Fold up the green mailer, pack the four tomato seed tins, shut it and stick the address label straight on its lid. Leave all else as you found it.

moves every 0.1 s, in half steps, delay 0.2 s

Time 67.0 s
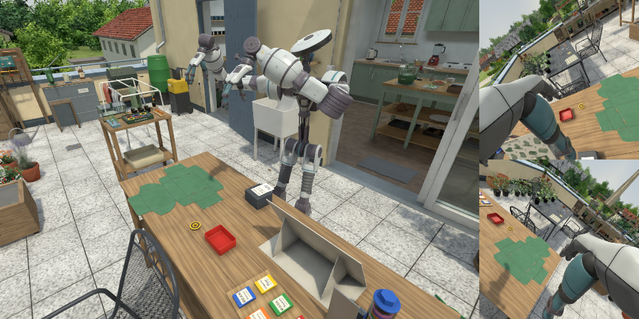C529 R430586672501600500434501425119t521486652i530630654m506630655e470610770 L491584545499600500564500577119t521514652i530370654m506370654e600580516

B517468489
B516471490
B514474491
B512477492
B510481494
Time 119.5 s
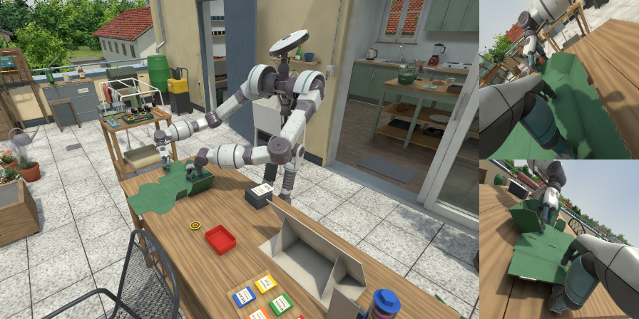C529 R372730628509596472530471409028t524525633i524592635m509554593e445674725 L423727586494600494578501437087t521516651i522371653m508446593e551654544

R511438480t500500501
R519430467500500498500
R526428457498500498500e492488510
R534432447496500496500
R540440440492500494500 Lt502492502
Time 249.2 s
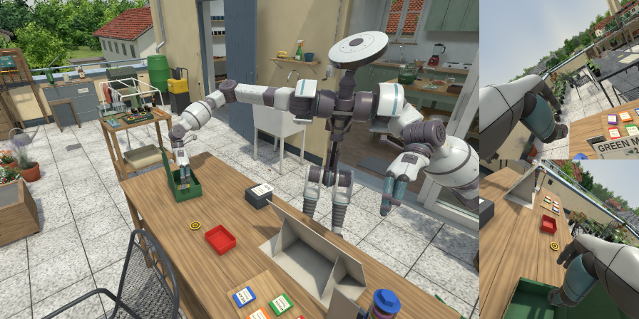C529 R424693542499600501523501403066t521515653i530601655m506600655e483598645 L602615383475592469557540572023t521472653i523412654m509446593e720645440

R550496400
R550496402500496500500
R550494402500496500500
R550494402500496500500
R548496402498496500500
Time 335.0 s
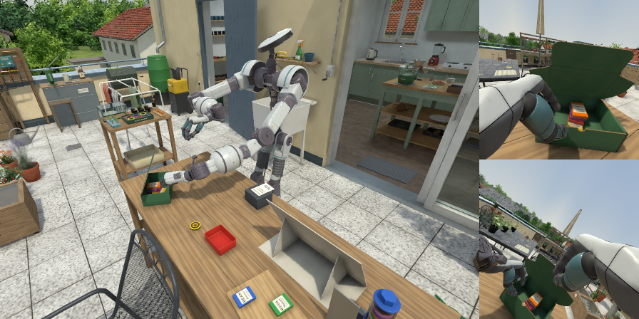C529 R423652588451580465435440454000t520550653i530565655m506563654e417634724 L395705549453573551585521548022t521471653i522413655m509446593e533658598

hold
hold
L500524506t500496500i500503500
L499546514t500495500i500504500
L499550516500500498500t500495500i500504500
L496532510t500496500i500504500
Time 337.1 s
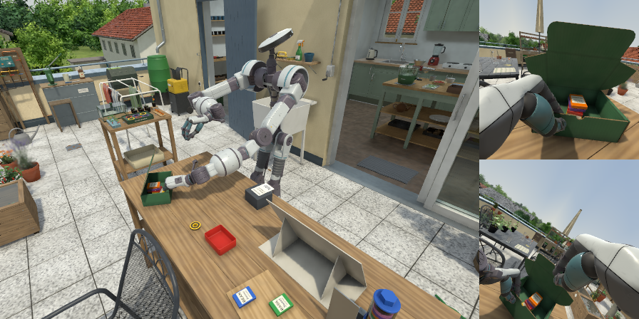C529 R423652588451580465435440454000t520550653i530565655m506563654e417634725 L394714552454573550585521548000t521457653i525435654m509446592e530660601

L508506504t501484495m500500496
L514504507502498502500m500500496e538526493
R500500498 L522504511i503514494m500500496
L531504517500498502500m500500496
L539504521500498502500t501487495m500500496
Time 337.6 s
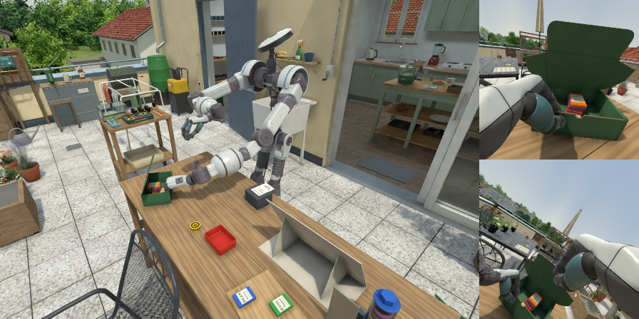C529 R422652588451580465435440454000t520550653i530565655m506563654e417634725 L396715552454573550585521548000t521453653i525435654m509445586e534662600

L545504524500498502500
L547504526500498502500m500499497
L549504526500498502500
L549502526500498502500
L549502526500498504500
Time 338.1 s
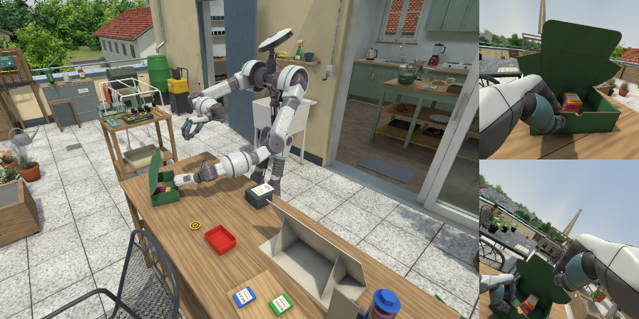C529 R423652588451580465435440454000t520550653i530565655m506563654e417634724 L405715557452573548584522550000t522453652i526435654m509445580e551673598

L549502528500498504500
L551502528500498502500
L549502526500498502500
L549502526500498502500
L549502524500498502500e564514500
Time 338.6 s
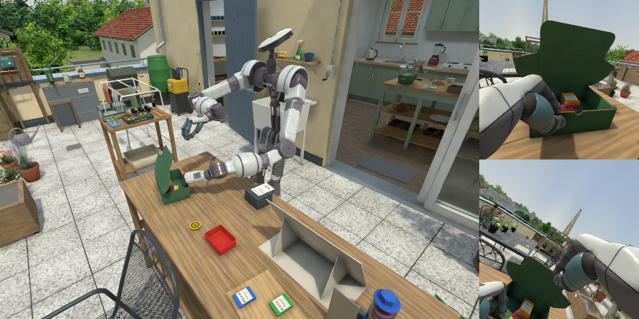C529 R423652588451580465435440454000t520550653i530565655m506563654e417634724 L417715563449573546582524553000t523453652i526435654m509444579e570681598

L549502524500498502500e562510500
L547502524
L547500524500498502500
L539500523
L531500517500500502500
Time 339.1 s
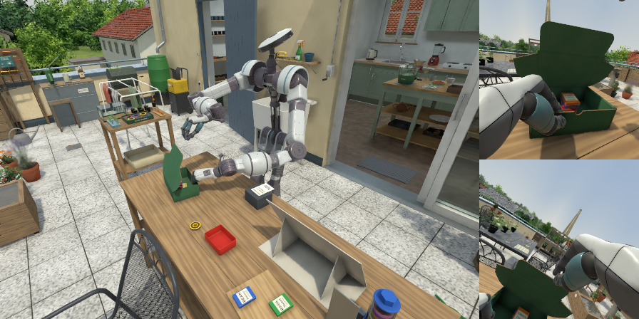C529 R423651588451580465435440454000t520550653i530565655m506563654e417634725 L430715569447572544580526554000t523453652i526435654m509444579e586685599

L520500511500500502500
L514502505
L508502504
hold
Rt501501499 L500500502
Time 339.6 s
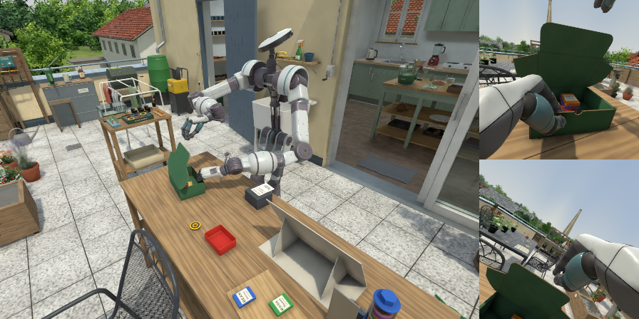C529 R423651588451580465435440454000t520550653i530565655m506563654e417634725 L437715573445572543579527556000t523454652i526435654m509444579e596687600

hold
R496506500500502500500
R482526497500508500500
R468548495500512500500
R470548495500510500500
R482528495t501502500
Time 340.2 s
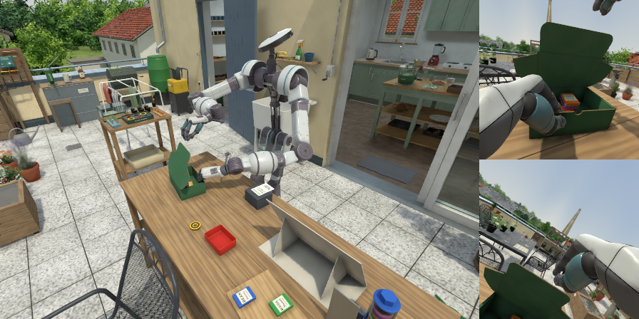C529 R420655588450580467433440457000t520550652i530564654m506563654e418637724 L437715573445572543579527556000t523454652i526435654m509444579e596687601

R494514496
R496512498e500498498
R498508498i500497500m500498500
Rt501504499i500494499m500497500
hold
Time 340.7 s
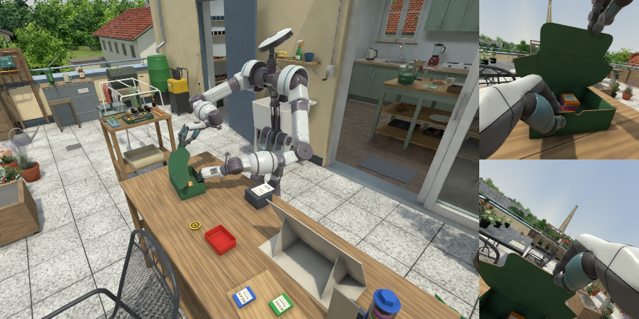C529 R417661587448580468432439459000t520551652i530565655m506563654e419638723 L437715573445572543579527556000t523453652i526435654m509444579e596687600

hold
R500508500t502505499i499495498
R508512506
R518516511500500500500
R525522515500500502500
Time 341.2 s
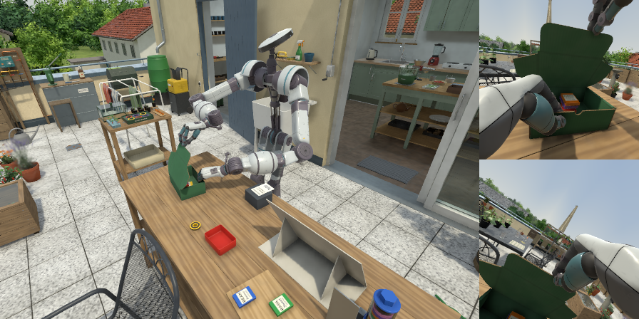C529 R417661587448580468432439459000t520550653i530563655m506562654e419638723 L437715573445572543579527556000t523453652i526435654m509444579e596687601

R527524517498500502500
R525526515498500502500e504516506
R523528513498502504500e504512504
R514524509
R504520504
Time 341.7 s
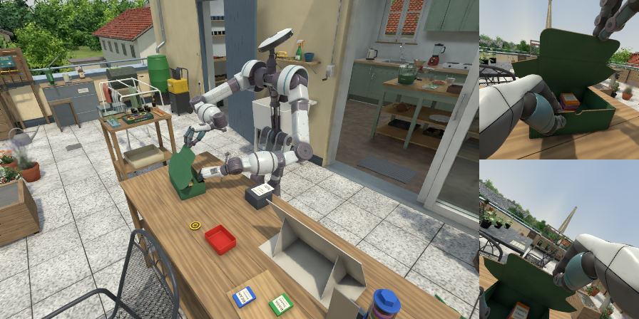C529 R424666591447578467433438459000t520550653i530563655m506562654e420642725 L437715573445572543579527556000t523453652i526435654m509444579e596687600

hold
hold
hold
hold
R496512498500500500500
R496516500498500502500
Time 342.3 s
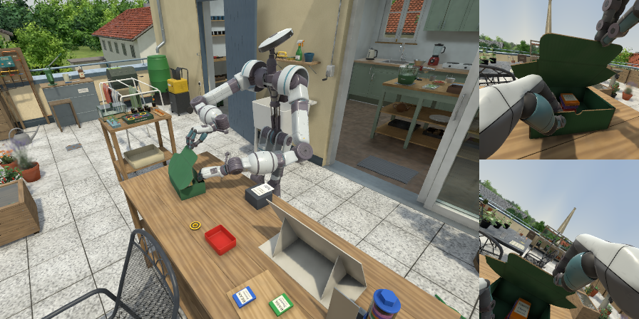C529 R426668592446578467433437460000t520550653i530563655m506562654e421643725 L437715574445572543579527556000t523453652i526435654m509444579e596687601

R496520500
R496520498
R494516498 L500502498
R492514496500500500500
hold
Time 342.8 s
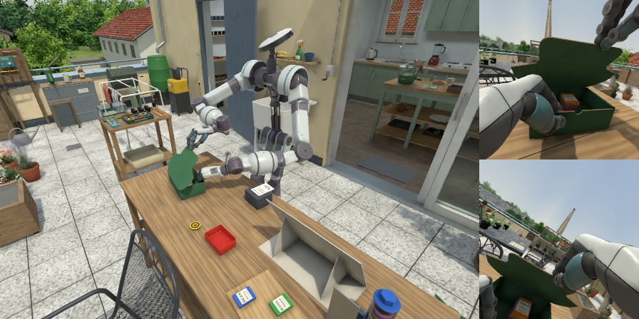C529 R426671593445577467434436461000t520550653i530563655m506562655e421645725 L437715574445572543579527556000t523453652i526435654m509444579e595687601

hold
R496502500500494500500m500499499
R496498498500490500500t501501499i500500499m500503499
R490494494500492500500t501495500i500509501m500509501
R482488489502496498500t501490500i500513501m500508499
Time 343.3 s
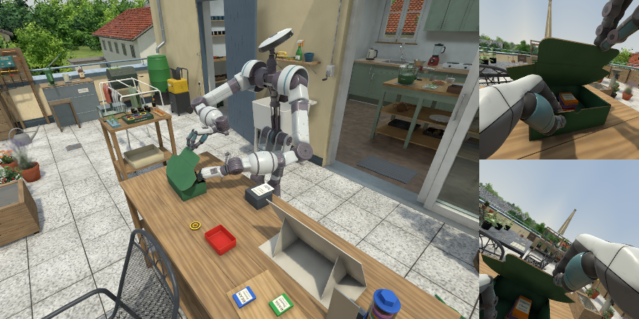C529 R426670592446577465436436458000t520550653i530564655m506563654e420645727 L437715573445572543579527556000t523453652i526435654m509444579e596687601

R473482481t501489501i500510500m500511501e492480494
R467478475i500506499m500508500e492476490
R463484473502500496500e496480490
R461494475e500488490
R463514475e502498492
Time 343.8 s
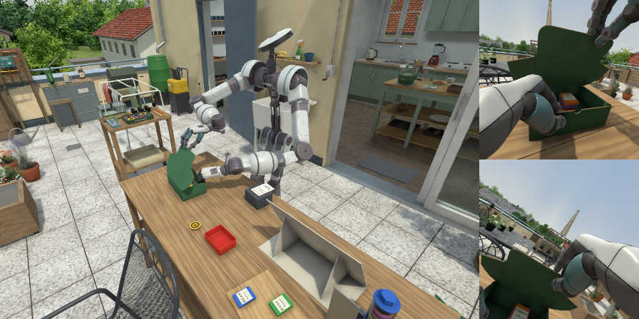C529 R420667588448578465436437456016t521539653i530576654m506576654e419641726 L437715573445572543579527556000t523453652i526435654m509444579e596687600

R465536477e506510494
R475536485e506512496
R486522491
R496512496
R500506500
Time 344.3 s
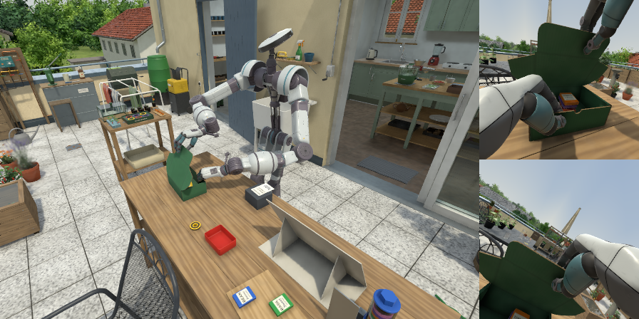C529 R411672582449579465435438456018t521539653i530577654m506577654e420641724 L437715573445572543579527556000t523453652i526435654m509444579e596687600

hold
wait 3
R502502500
R502502502
R502502502
hold
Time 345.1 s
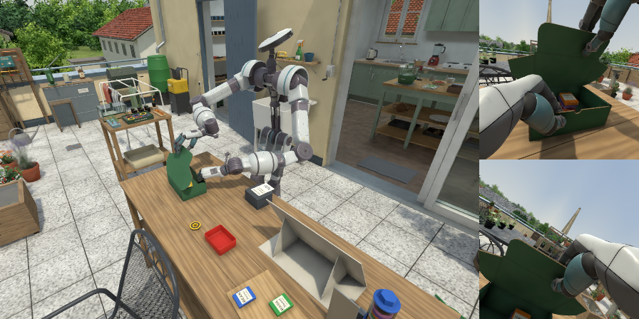C529 R411673582449578465435438456018t521539653i530577654m506577654e420642724 L437715573445572543579527556000t523453652i526435654m509444579e596687600

Lt499488496i501515494
hold
R500502498t500504500i500497500m500497500
R500506496500498498500t500506500i500496500m500496500
R500506496500496500500i500496500m500496500
R498502498498498504500t500505500i500496500m500496500
R496498498494500508500t500504500i500496500m500496500
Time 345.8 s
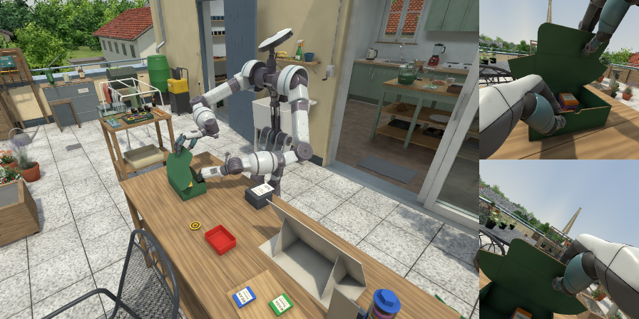C529 R412674582449579465435438455009t522544653i530573654m506573654e420642724 L437715573445572543579527556000t522453652i525435654m509444579e596687600

R494496496492500510500t500504500i500495500m500495500
R488494492492500512500t500505500i500495500m500495500
R481490487492500510500t499500500i500495500m500495500
R475490483494500510500t500507498i500496499m500499499e500494490
R471490479492500510500t501514494i499493496m500498497e500494488
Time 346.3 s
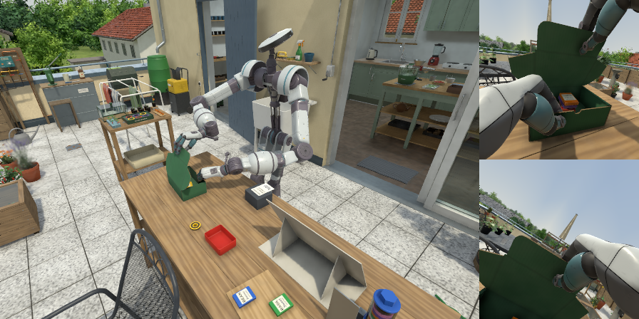C529 R410672581444573461440431459001t522547654i530568655m506568655e421643724 L437715573445572543579527556000t522453652i525435654m509444579e596687600

R467492477492500512500t502521492i499490495m500496497e504498488
R467494477490500512500e506502488
R465496479491500514500e508502488
R465502479489500516500t502518494e507506486
R463502477489500518500
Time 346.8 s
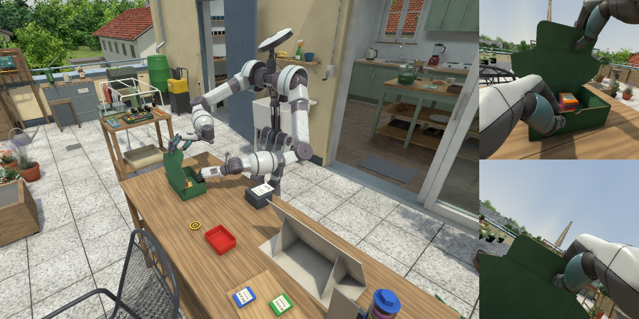C529 R402670575437564456447424463000t521548653i530567654m506568654e421642721 L437715573445572543579527556000t522453652i525435654m509444579e596687600

R463508475489500518500
R463510477487500519500
R469514481487500519500
R475512485489500516500
R484510491491500514500
